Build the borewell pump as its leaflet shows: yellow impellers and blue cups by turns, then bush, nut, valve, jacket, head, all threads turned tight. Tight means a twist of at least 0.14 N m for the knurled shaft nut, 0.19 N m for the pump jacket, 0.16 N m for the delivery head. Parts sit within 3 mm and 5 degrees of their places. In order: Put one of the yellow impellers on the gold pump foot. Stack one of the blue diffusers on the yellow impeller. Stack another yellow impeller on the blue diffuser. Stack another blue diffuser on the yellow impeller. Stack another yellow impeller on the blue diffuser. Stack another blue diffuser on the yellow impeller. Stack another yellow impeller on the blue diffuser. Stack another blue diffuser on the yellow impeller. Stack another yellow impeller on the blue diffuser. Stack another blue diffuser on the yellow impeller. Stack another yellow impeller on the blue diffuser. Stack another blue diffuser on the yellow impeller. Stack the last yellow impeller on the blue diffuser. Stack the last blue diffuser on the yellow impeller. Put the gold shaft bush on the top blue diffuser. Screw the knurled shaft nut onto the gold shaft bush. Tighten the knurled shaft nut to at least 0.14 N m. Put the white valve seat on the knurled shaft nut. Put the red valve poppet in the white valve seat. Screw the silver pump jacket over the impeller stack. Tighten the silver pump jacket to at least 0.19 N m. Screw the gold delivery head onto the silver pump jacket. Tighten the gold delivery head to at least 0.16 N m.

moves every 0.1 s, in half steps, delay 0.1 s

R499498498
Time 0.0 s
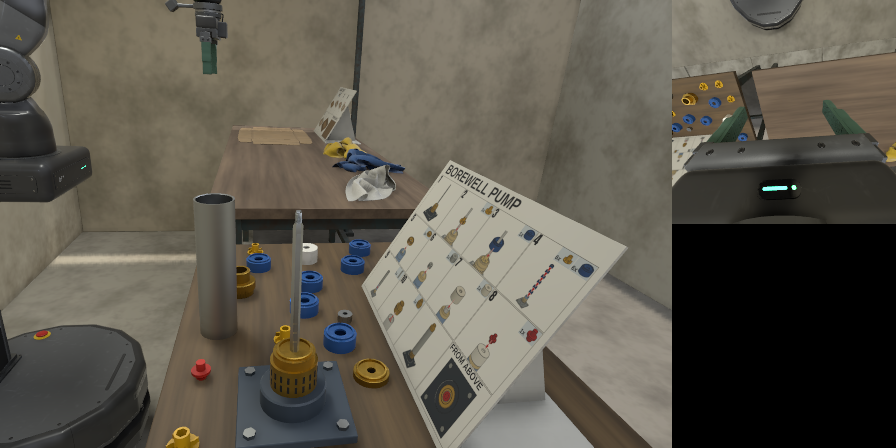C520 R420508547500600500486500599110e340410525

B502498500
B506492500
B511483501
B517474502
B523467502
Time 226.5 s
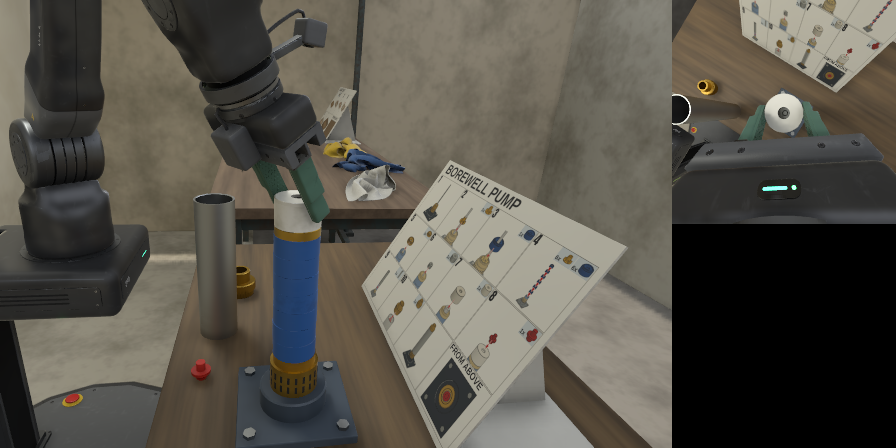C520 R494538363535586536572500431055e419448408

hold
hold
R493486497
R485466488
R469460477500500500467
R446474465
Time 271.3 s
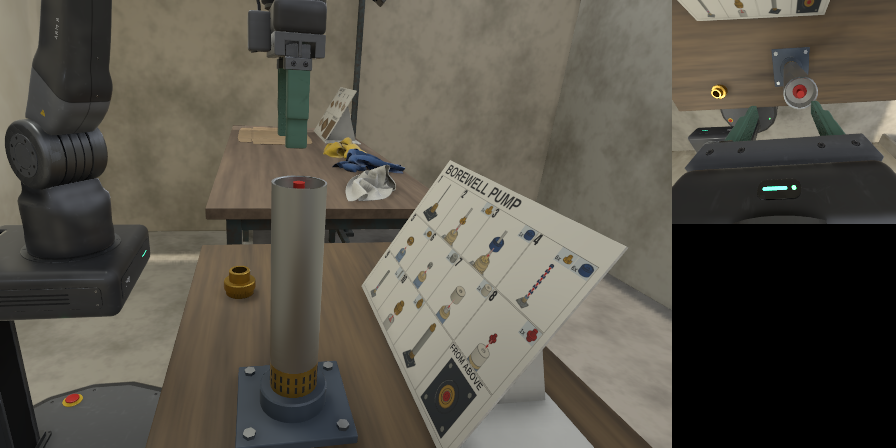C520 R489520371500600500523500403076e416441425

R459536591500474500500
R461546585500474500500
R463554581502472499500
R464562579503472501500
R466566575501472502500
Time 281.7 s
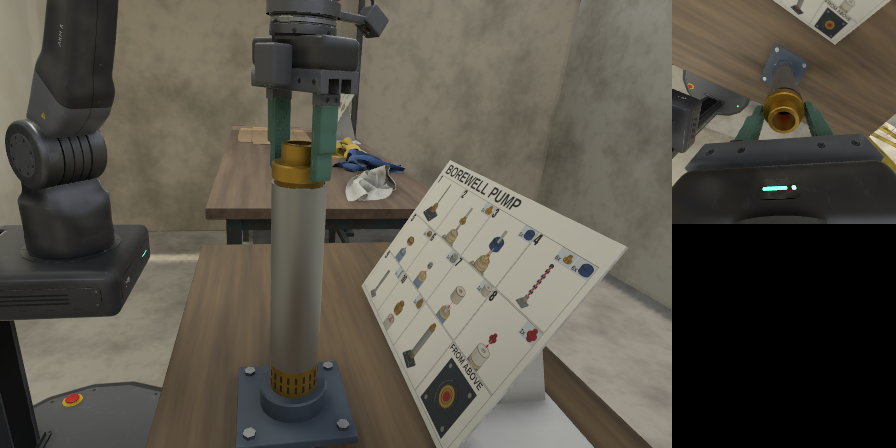C520 R493528362500600500560500420058e423446419

R499498503500610500500
R499498503500602500500
R499498503500564500500
R498498501500524500500
hold
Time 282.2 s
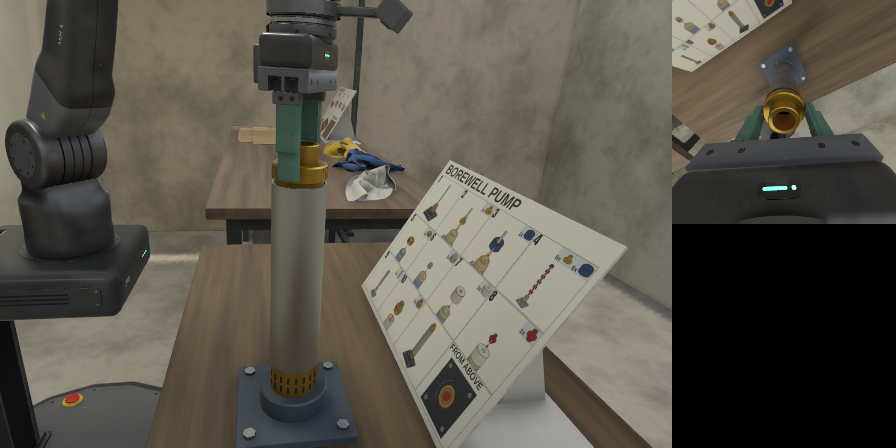C520 R493528362500600500475500403058e423446419

hold
R498500501500500500510
R498500501500500500509
hold
hold
R499498503500492500500
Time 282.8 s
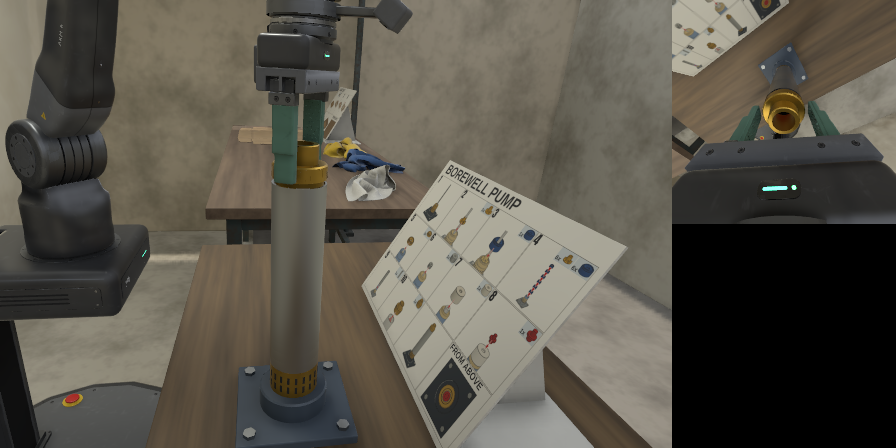C520 R493528362500600500473500404067e423446419

R498498504500456500500
R498498504500418500500
R498498501500400500500
R498498501500396500500
R498498501500394500500
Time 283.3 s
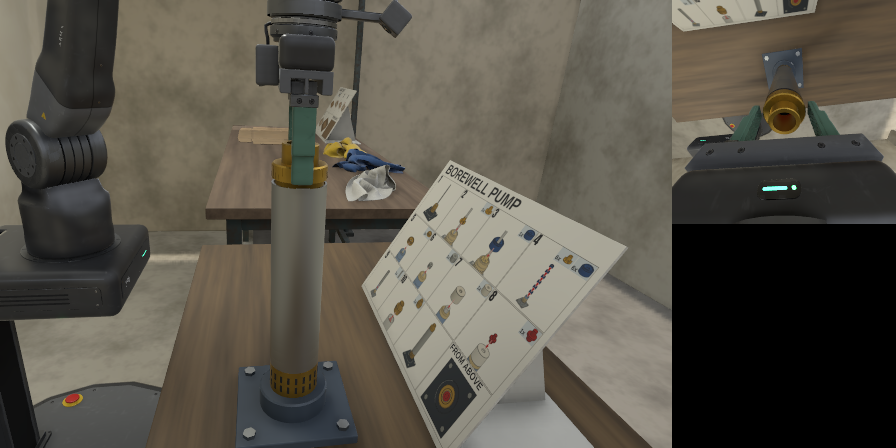C520 R493528362500600500523500403067e423446419

R497498502500394500500
R497498502500396500500
R498498501500396500500
R498498501500396500500
R498498501500396500500
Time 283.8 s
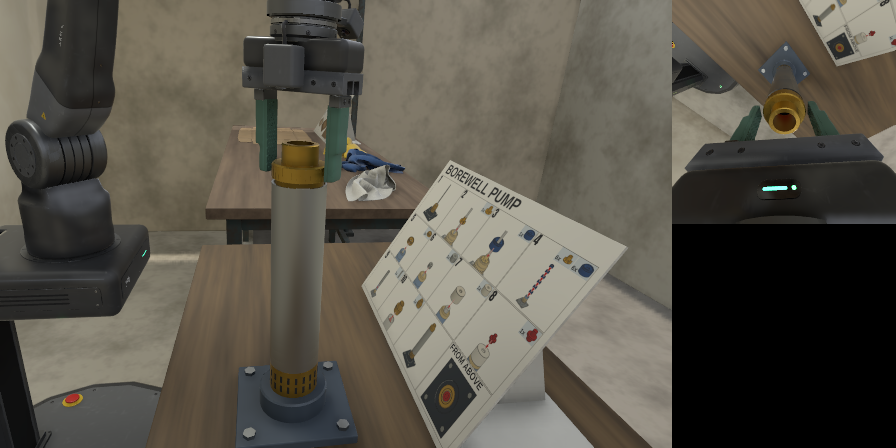C520 R493528362500600500594500465067e423446419

R498498504502396499500
R498498504500396500500
R498498501500396500500
R498498501500394500500
R498498501500394500500
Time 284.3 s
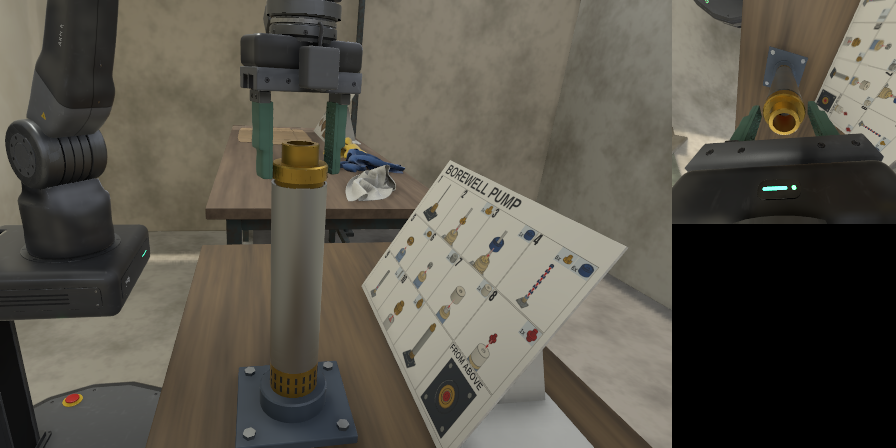C520 R493528362500600500581500558067e423446419

R497498502500396500500
R498498501500396500500
R498498501500396500500
R498498501500396500500
R498498504500396500500
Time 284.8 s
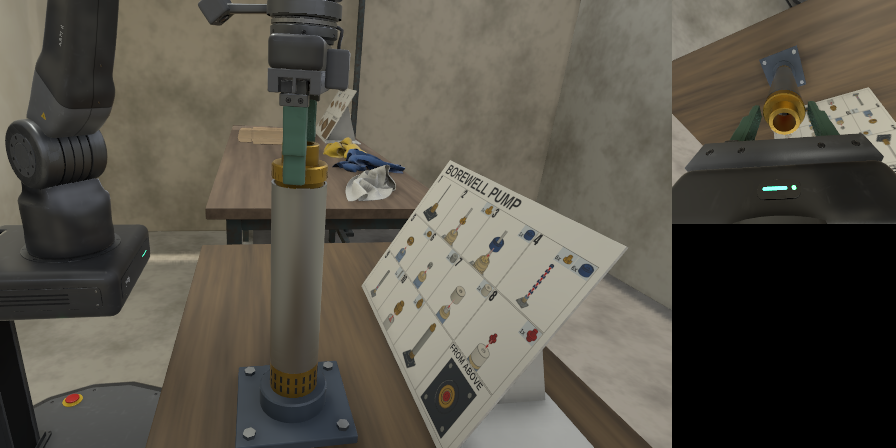C520 R493528362500600500497500600067e423446418

R498498504500396500500
R498498501500394500500
R498498501499394498500
R498500501501396497500
R497498502500396500500
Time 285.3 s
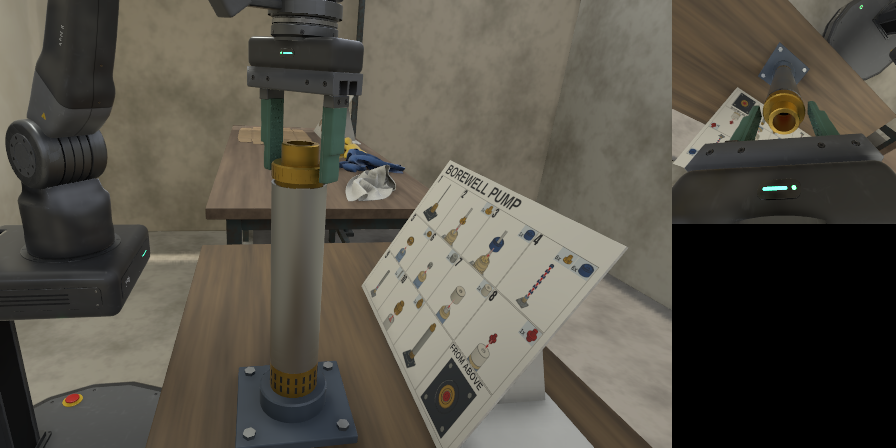C520 R493528362500600500415500552067e423446419

R498498501500396500500
R499498503500396500500
R498498501500402500500
R497498502500438500500
hold
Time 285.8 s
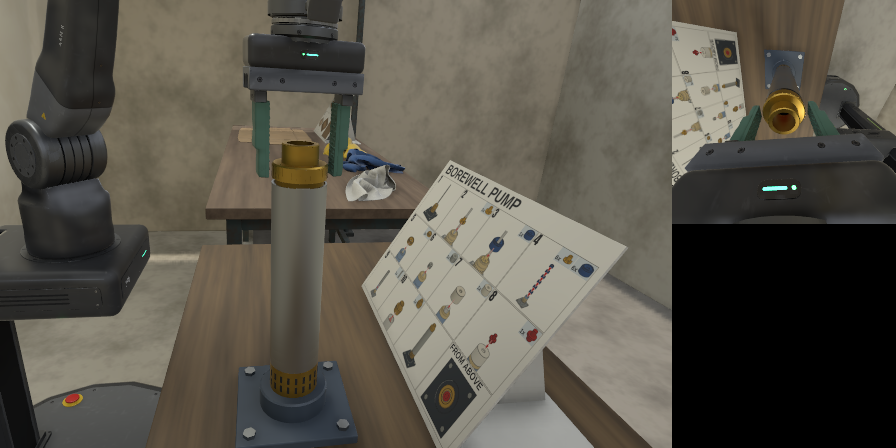C520 R493528362500600500408500461067e424446418

hold
R498498501500500500460
R498498501500500500460
R498498501499500498460
R498498501499500498460
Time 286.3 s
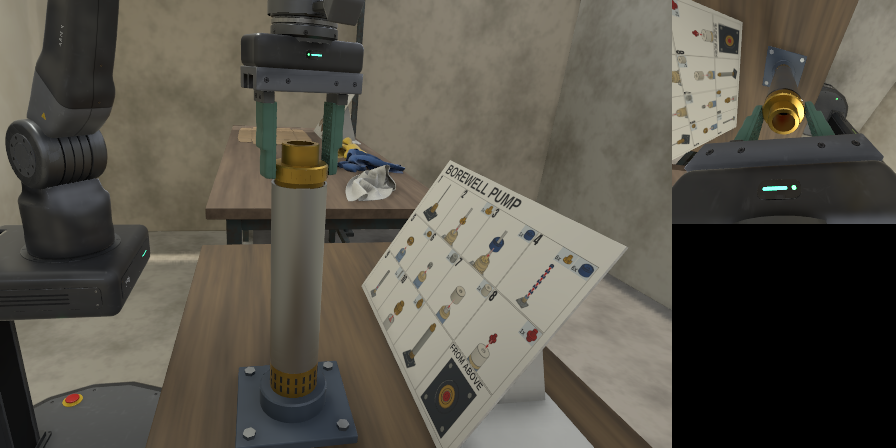C520 R493528362500600500412500452058e424446418

R497498502500500500490
R497498502500500500490
R497498502500500500490
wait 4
R497498502500544500500
R497498502500588500500
R497498502500604500500
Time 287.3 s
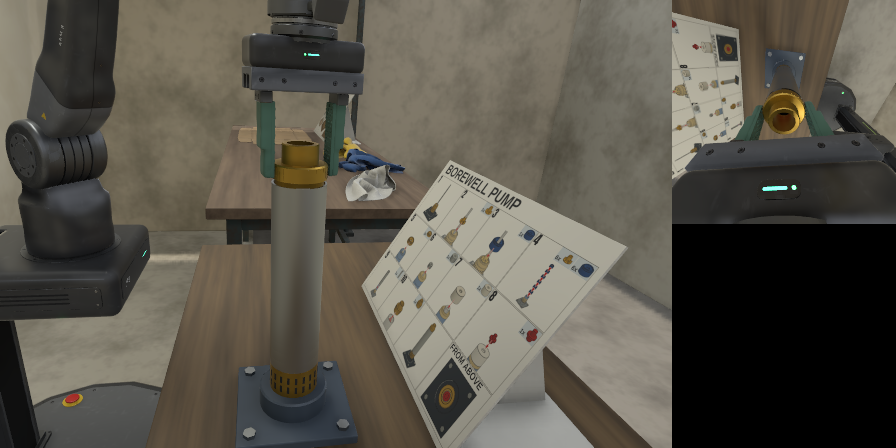C520 R493528362500600500404500472058e423446419

R497498502500604500500
R497498502500604500500
R497498502500604500500
R497498502500604500500
R497498502500604500500
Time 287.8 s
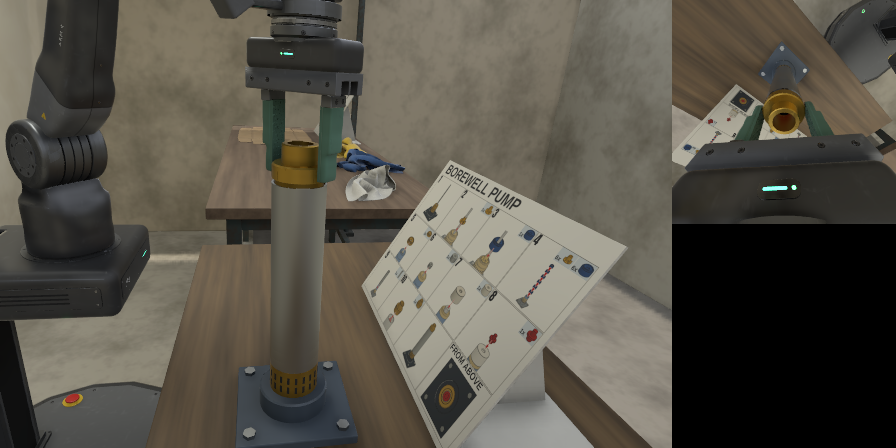C520 R493528362500600500423500564058e423446419

R497498502500606500500
R497498502500606500500
R497498502500604500500
R497498502500604500500
R497498502501604502500
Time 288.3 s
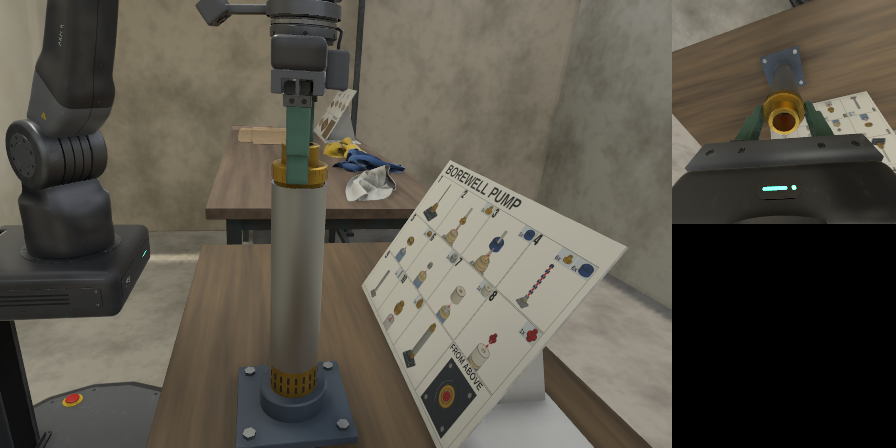C520 R493528362501600500510500599058e423446419

R497498502501604502500
R497498502500604500500
R497498502500606500500
R497498502500606500500
R497498502500604500500
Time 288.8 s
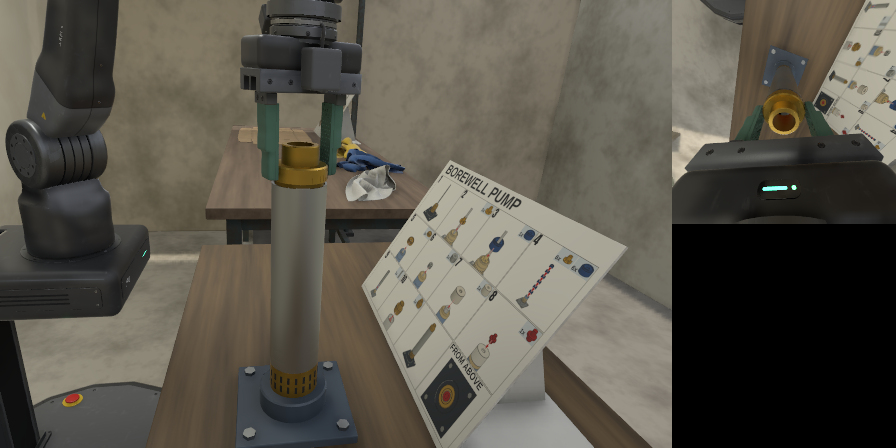C520 R493528362500600500589500546058e423446419

R497498502500604500500
R497498502501604502500
R497498502501604502500
R497498502500606500500
R497498502501606502500
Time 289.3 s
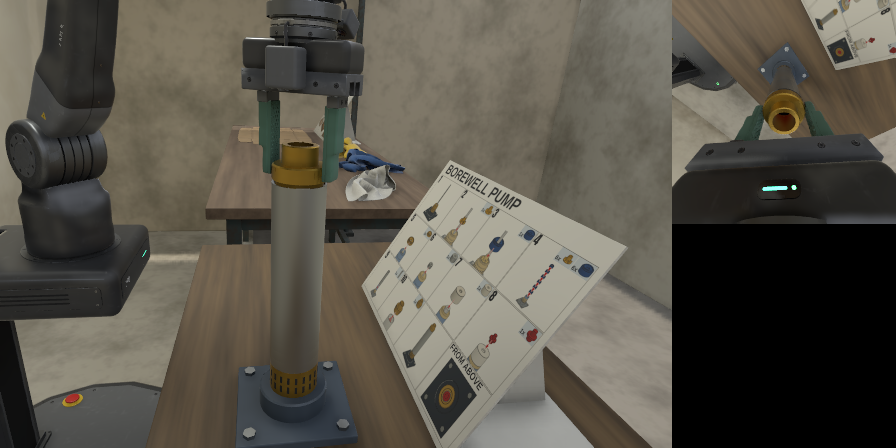C520 R493528362500600500588500453058e423446419

R497498502501604502500
R497498502501604502500
R497498502501604502500
R497498502501604502500
R497498502501598502500
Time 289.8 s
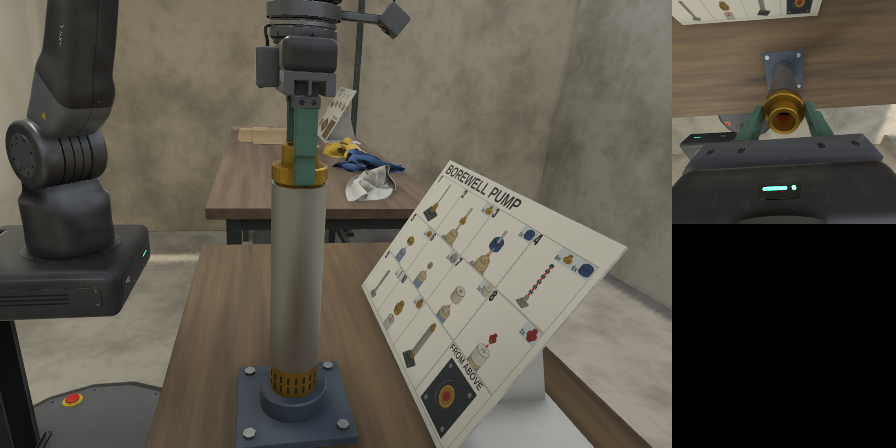C520 R493528362500600500510500400058e423446419

R497498502501562502500
hold
hold
R497498502500500500500
hold
hold
R497498502500500500510
R497498502500500500509
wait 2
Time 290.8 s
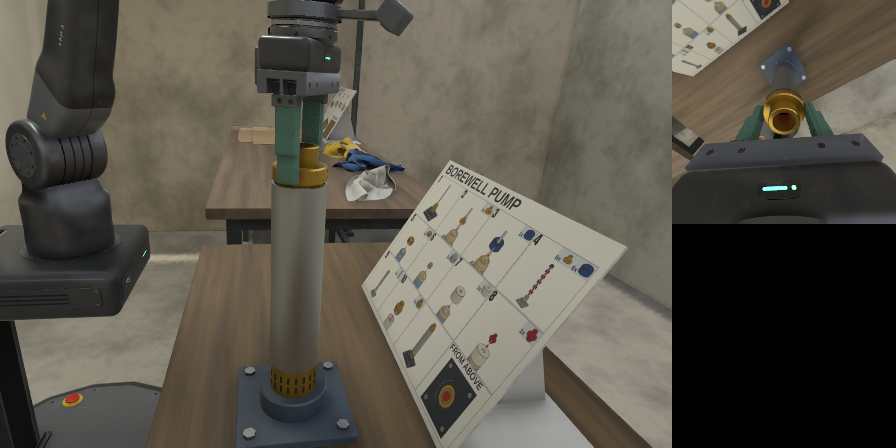C520 R493528362500600500473500404058e423446419

hold
hold
R498498501500494500500
R498498501500456500500
R499498503500418500500
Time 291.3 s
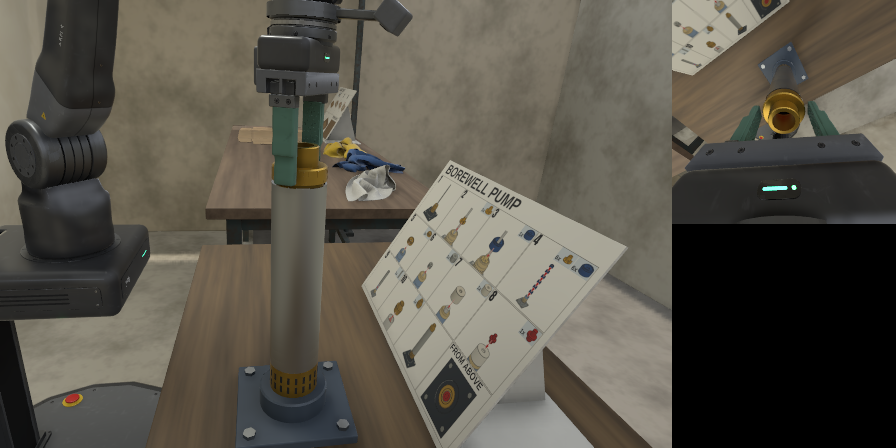C520 R493528362500600500475500403067e423446419

R499498503502400499500
R498498501502396499500
R498500501500394500500
R497498502500396500500
R497498502500396500500
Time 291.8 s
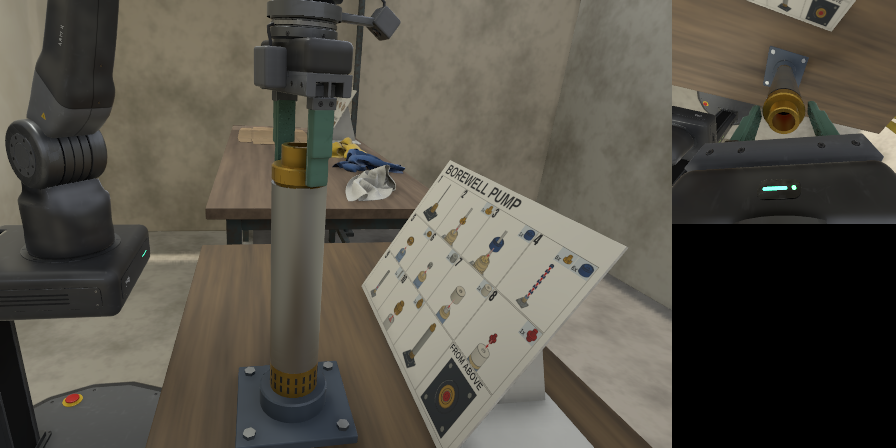C520 R493528362500600500559500419067e424446418

R498498501499396498500
R499498503500394500500
R498498504500394500500
R498498501502396499500
R498498501502396499500
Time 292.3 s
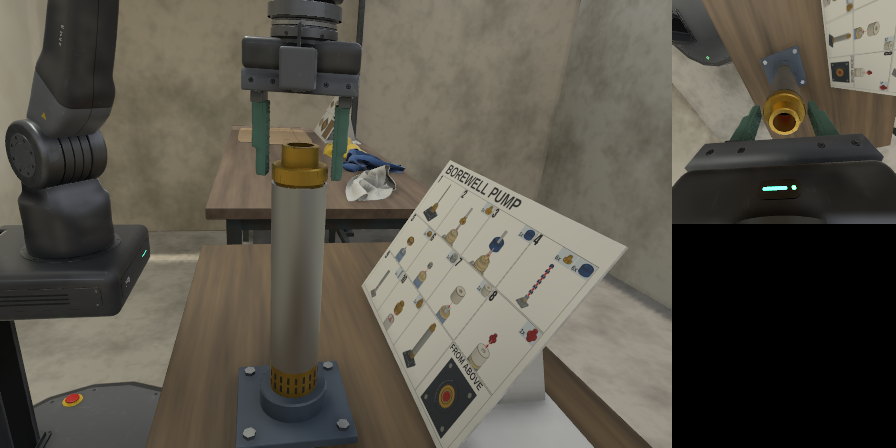C520 R493528362500600500600500504067e423446419

R498500501500396500500
R497498502500396500500
R497498502500396500500
R498498501500396500500
R498498501499396498500
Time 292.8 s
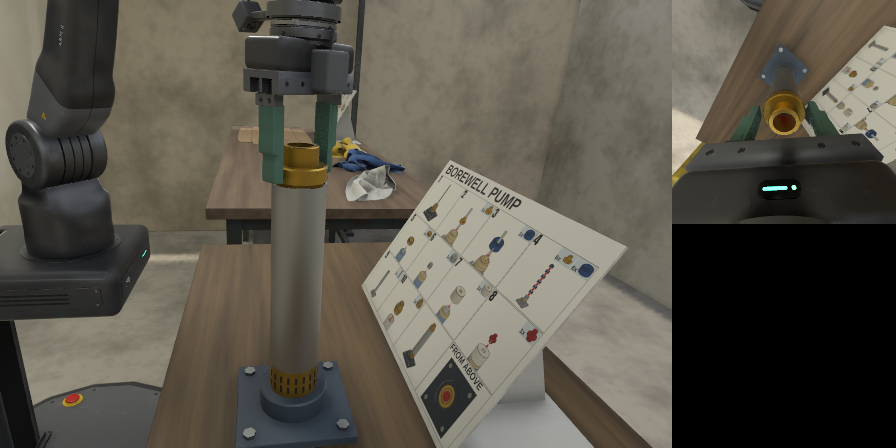C520 R493528362500600500553500585067e423446418

R498498501499394498500
R497498502500394500500
R498498504500396500500
R499498503500396500500
R498498501500396500500
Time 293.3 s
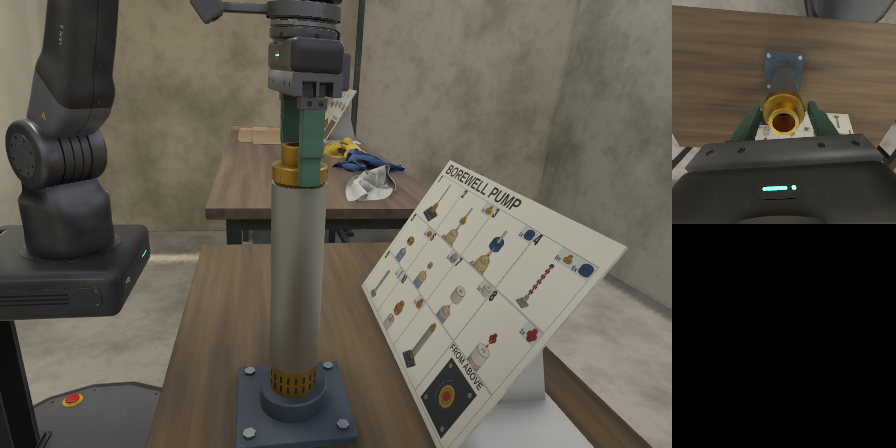C520 R493528362500600500459500591067e423446419

R498500501500396500500
R498498501500396500500
R497498502499396498500
R497498502499394498500
R497498502500394500500
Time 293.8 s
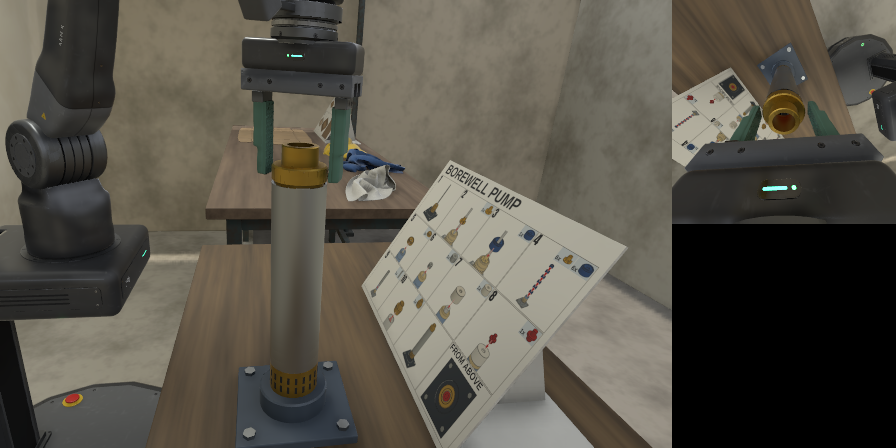C520 R493528362500600500401500517067e423446419

R499498503500402500500
R499498503500440500500
R498498501500478500500
hold
R498498501500502500460
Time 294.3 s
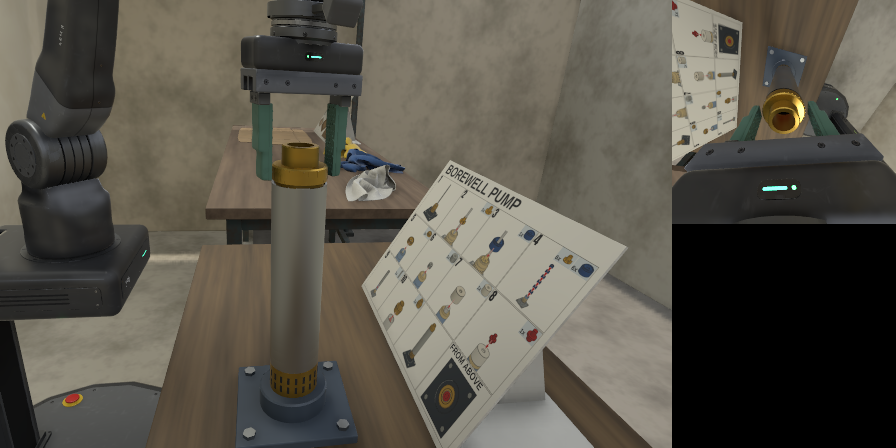C520 R493528362500600500412500452067e423446419

R498498504500502500460
R498498504500500500460
hold
R498498501500500500460
R498498501500500500490
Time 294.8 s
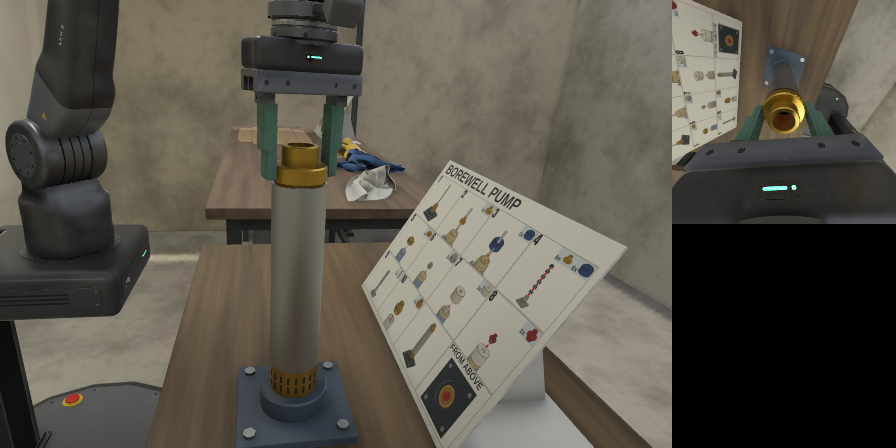C520 R493528362500600500412500452058e423446419

R498498501500500500490
R498498501500500500490
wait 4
R498498501499544498500
R498498501499588498500
R498498501500604500500
R497498499500604500500
R496498500500604500500
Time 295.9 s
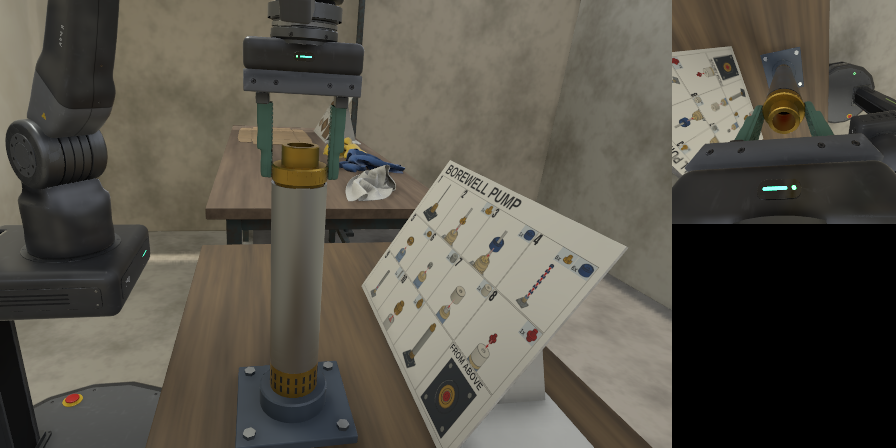C520 R493528362500600500400500502058e424446419

R496498500500604500500
R496498500500604500500
R496498500498604501500
R496498500498606501500
R496498500500606500500
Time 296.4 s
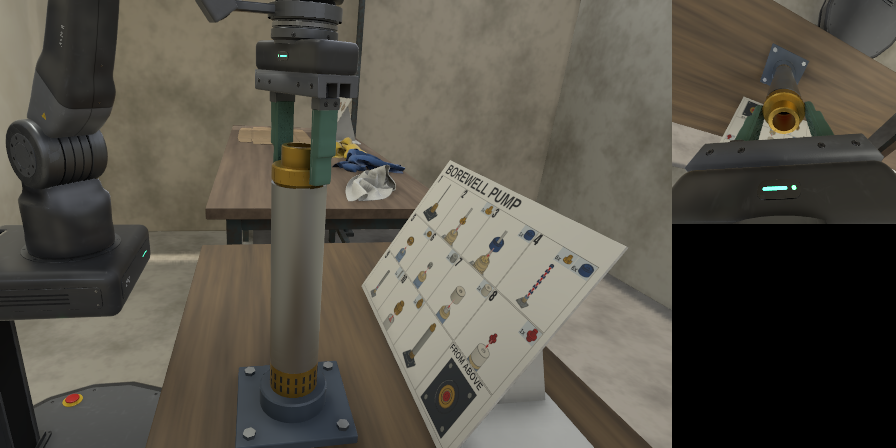C520 R493528362500600500445500584058e423446418

R494498501500604500500
R494498501500604500500
R495498503500604500500
R495498503500604500500
R495498503501604502500
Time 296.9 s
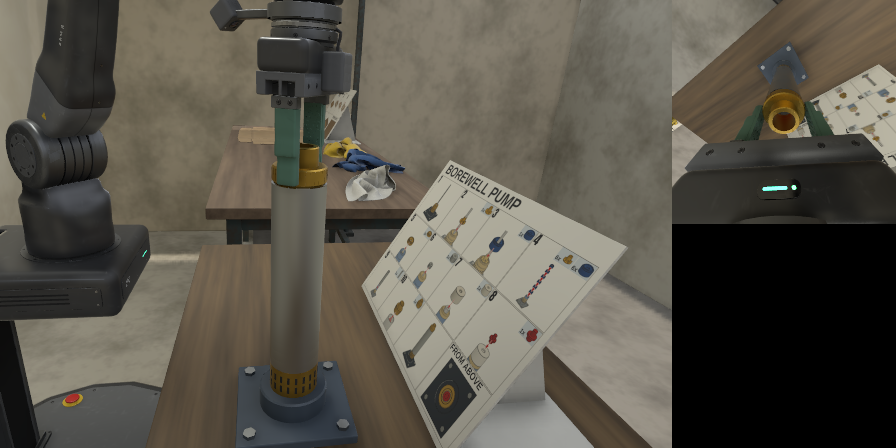C520 R493529362501600500539500592058e423446419

R495498503501606502500
R495498503501606502500
R495498503501604502500
R495498503501604502500
R496498505501604502500
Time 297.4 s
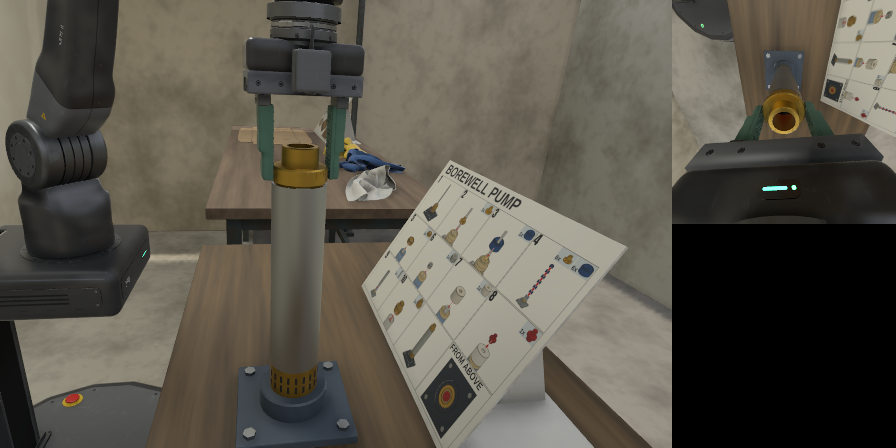C520 R493529362500600500598500519058e423446418

R496498505501604502500
R498498504501604502500
R498498504501606502500
R498498504501606502500
R498498504501604502500
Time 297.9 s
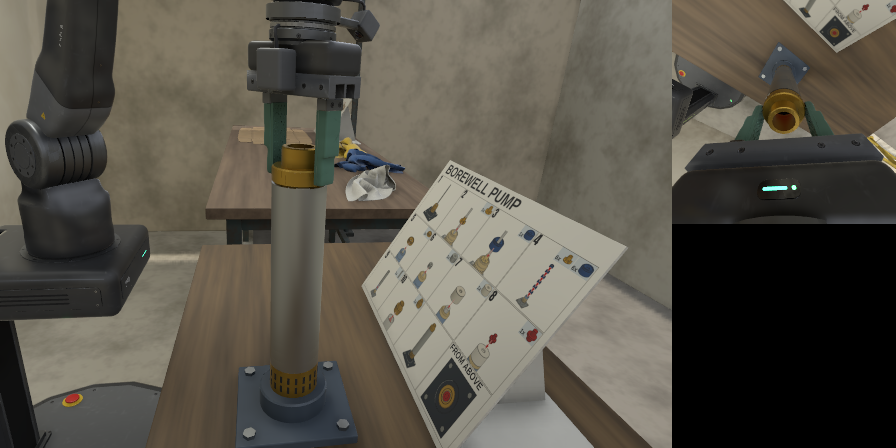C520 R493529362500600500570500429058e423446419

R498498504501604502500
R498498504501604502500
R499498503500598500500
R499498503500562500500
hold
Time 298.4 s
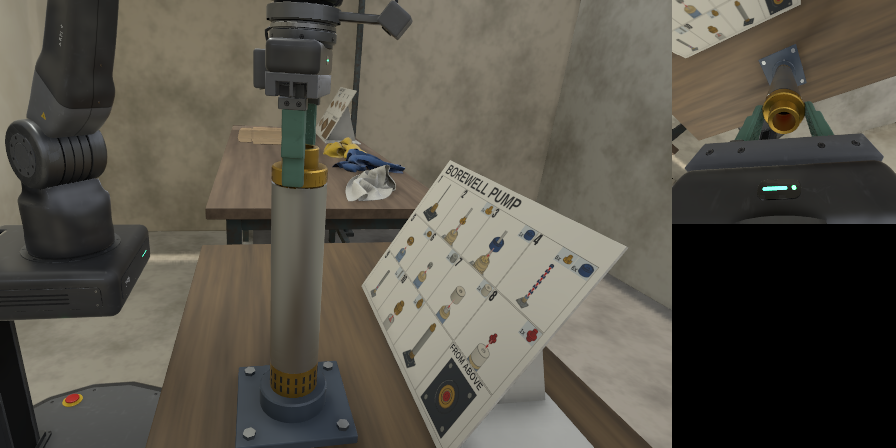C520 R493529362500600500482500402058e423446419

hold
hold
R498498501502500499510
R498498501502500499509
hold
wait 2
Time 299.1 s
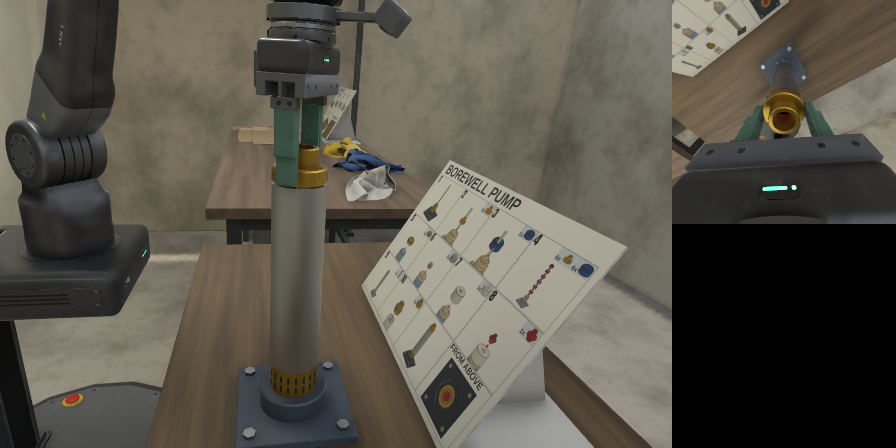C520 R493529362500600500472500404065e423446419

hold
R498498504500476500500
R498498504500434500500
R497498502500406500500
R498498501500398500500
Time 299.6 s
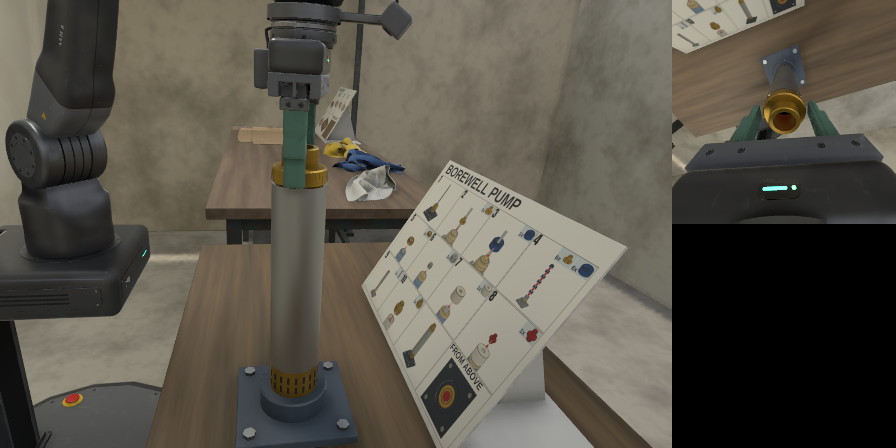C520 R493529362500600500504500400067e423446419

R498498501500396500500
R498498501500394500500
R498498501500394500500
R498498501500396500500
R498498504502396499500
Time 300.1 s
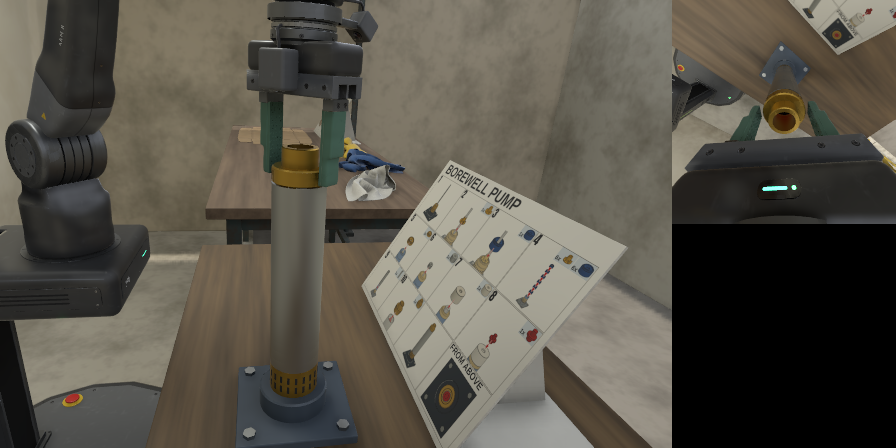C520 R493529362500600500585500448067e424446418

R498498504502396499500
R498498501500396500500
R498498501500396500500
R498500501500394500500
R498498501499394498500
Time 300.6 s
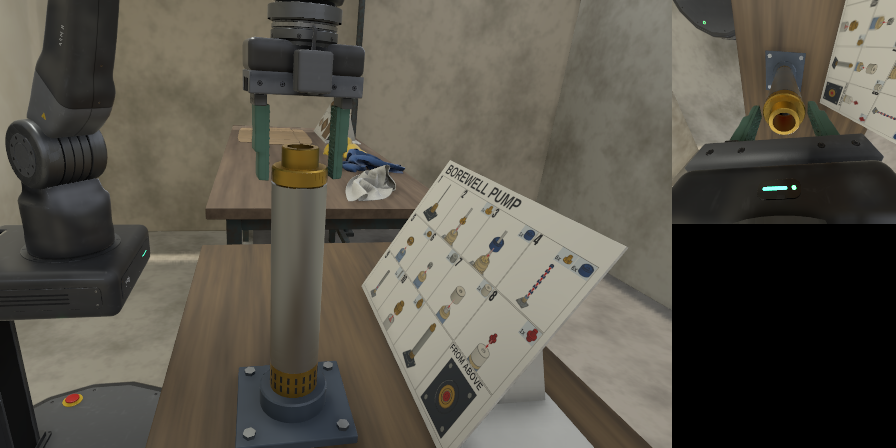C520 R493529362500600500591500541067e424446418

R497498502500396500500
R497498502500396500500
R498500501500396500500
R498498501500396500500
R498498504500394500500
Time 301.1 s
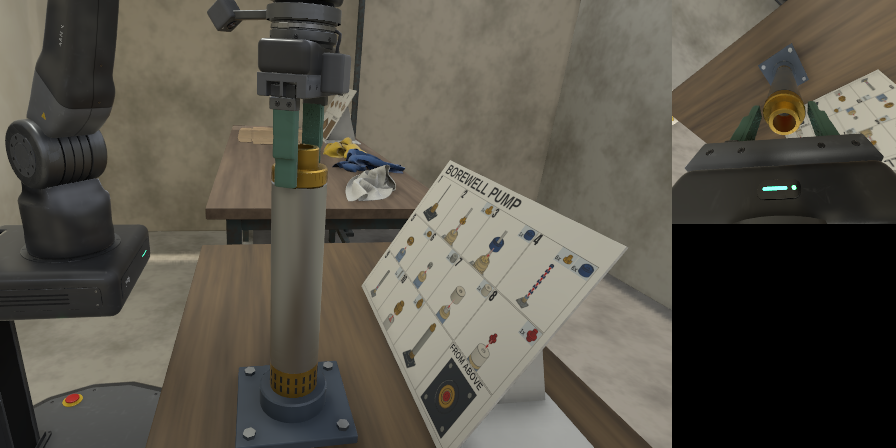C520 R493529362500600500516500599067e423446419

R498498504500394500500
R498498501500396500500
R498498501500396500500
R498498501500396500500
R497498502500396500500
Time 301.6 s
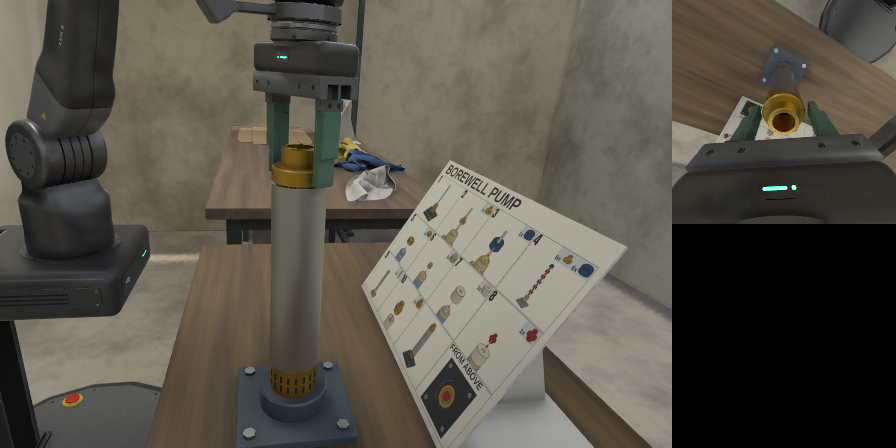C520 R493529362500600500427500568067e424446418

R497498502502396499500
R498498501502394499500
R498498501499394498500
R499498503499396498500
R498498504500420500500
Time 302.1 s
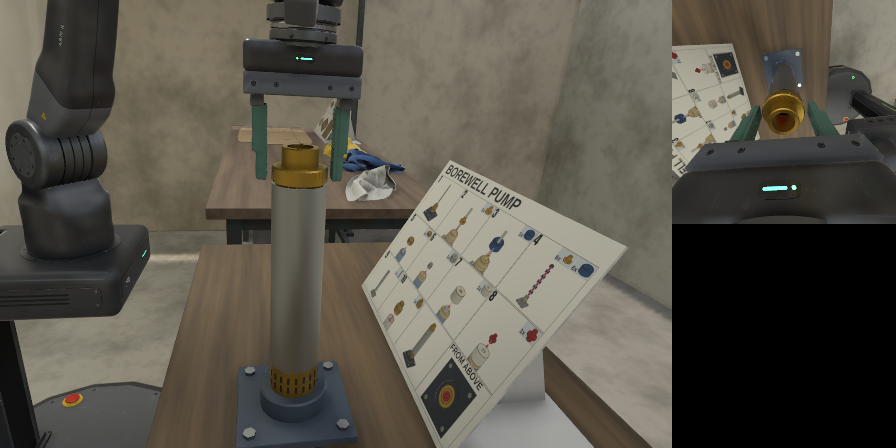C520 R493529362500600500403500477067e423446418

R498498501500460500500
R498498501
hold
R497498502500502500460
R498498501500500500460
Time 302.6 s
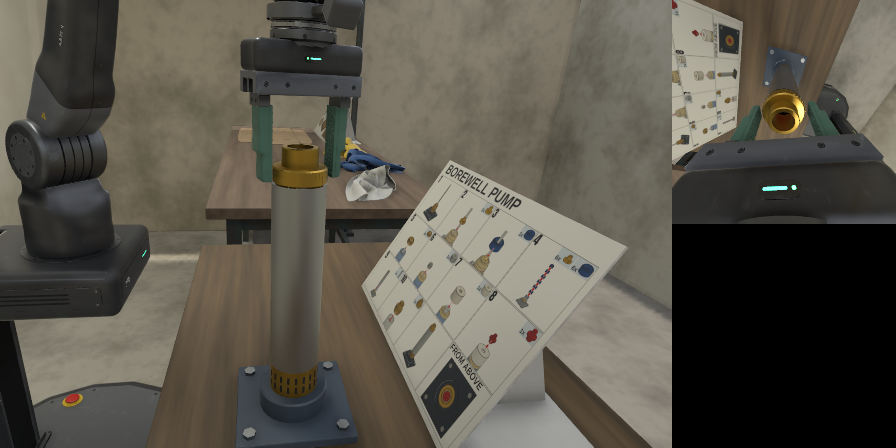C520 R493529362500600500412500452067e423446419

R498498501500500500460
hold
hold
R497498502500500500490
R497498502500500500490
R497498502500500500490
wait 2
R497498502500544500500
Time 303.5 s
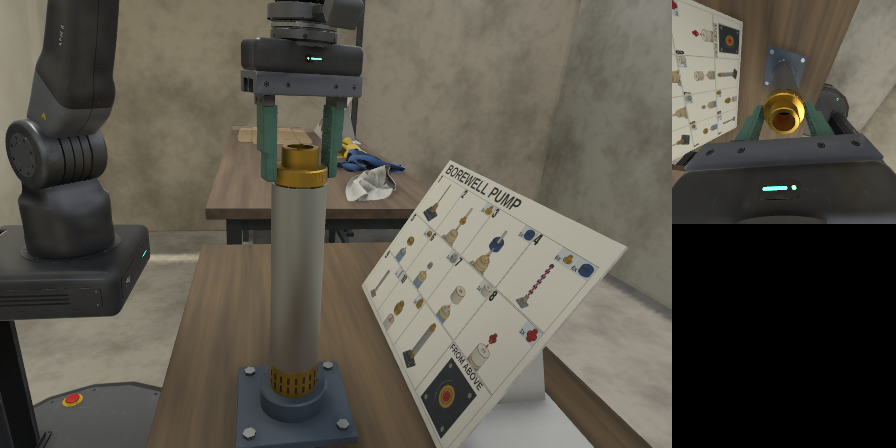C520 R493529362500600500412500452058e423446418

R497500502500588500500
R497500502500602500500
R497500502500604500500
R497500502498604501500
R497500502498604501500
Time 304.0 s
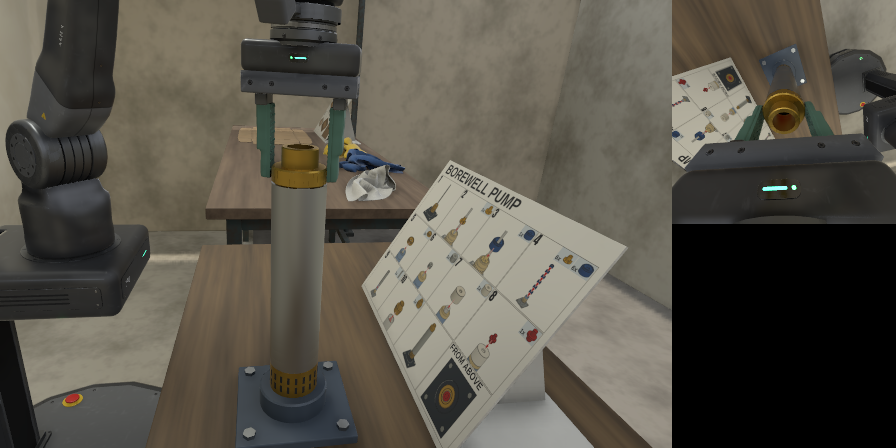C520 R493529362500600500402500520058e423446418

R497500502500604500500
R497500502500604500500
R497500502500604500500
R497500502500606500500
R497500502500606500500
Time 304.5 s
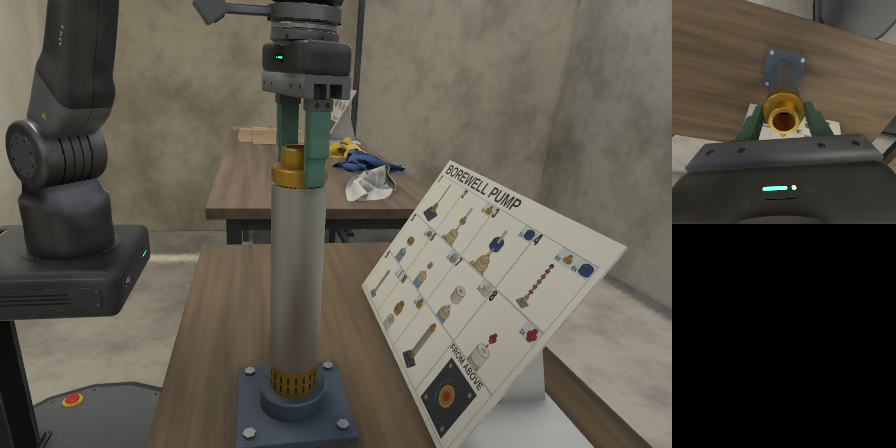C520 R493529362500600500462500592058e423446419

R497500502500604500500
R497500502500604500500
R497500502500604500500
R497500502500604500500
R497500502500604500500
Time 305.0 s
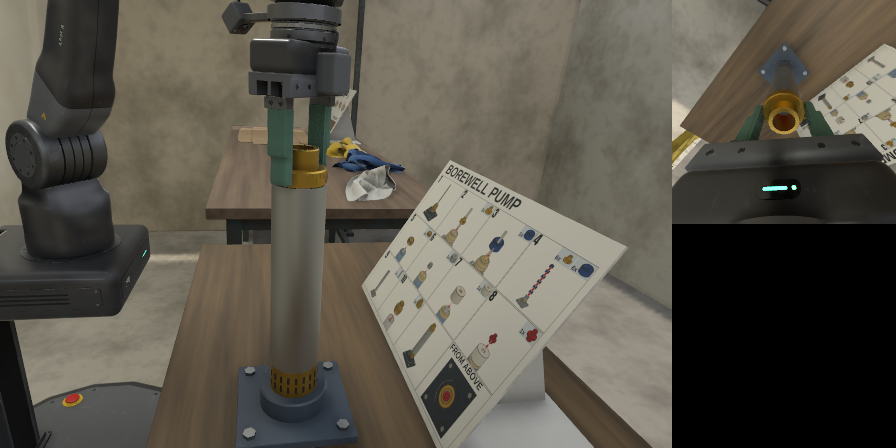C520 R493529362500600500556500583058e423446419

R497500502500604500500
R497500502500604500500
R497500502500606500500
R497500502500606500500
R497500502500604500500
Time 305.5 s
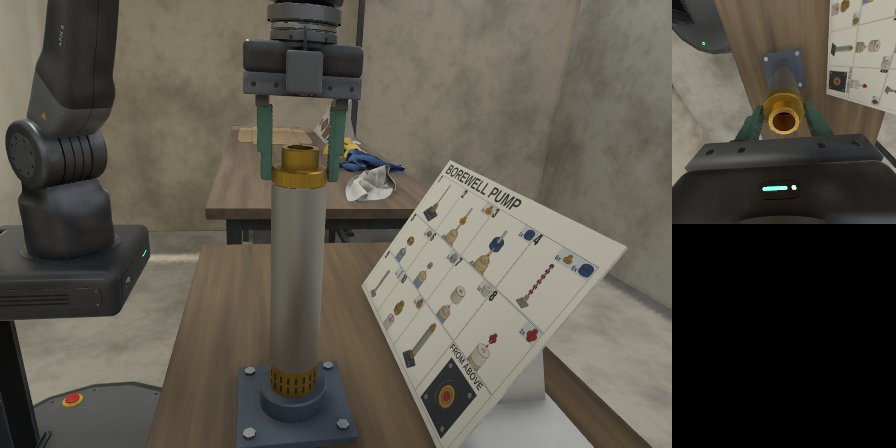C520 R493529362500600500600500500058e423446419

R497500502500604500500
R497500502500604500500
R497500502500604500500
R497500502500604500500
R497500502500598500500
